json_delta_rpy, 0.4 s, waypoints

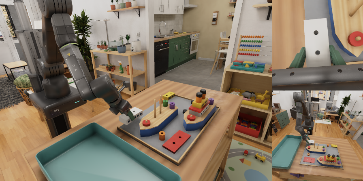R 565 123 854, 1 49 -87, 100 -2 0, 56. Base. Camera 1042 -306 1271, -63 66 -41, 74 67 -6

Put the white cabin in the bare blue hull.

{"arm": {"position": {"x": 11.8, "y": 11.3, "z": 102.2}, "rotation": {"roll": 0.0, "pitch": 0.1, "yaw": 0.5}, "grip": 0.41}, "base": {"forward": -0.1, "left": 0.1, "turn_left": 0.0}}
